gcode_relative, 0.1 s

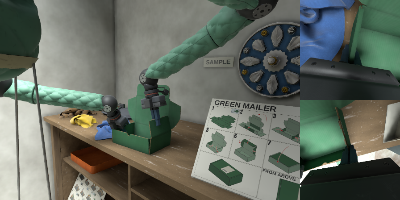R 598 -344 133, -10 -21 -97, -43 -87 24, 3. L 721 -139 22, 44 -21 -87, -44 -90 0, 9. Base. Camera -293 -523 379, 96 23 -15, 23 -97 1

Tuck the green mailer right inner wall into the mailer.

T1 G91 G1 X1.2 Y0.1 Z16.4 A0.6 B0.1 C-0.4 S42.6
T2 G91 G1 X0.0 Y0.0 Z0.0 A0.0 B0.0 C0.0 S7.7
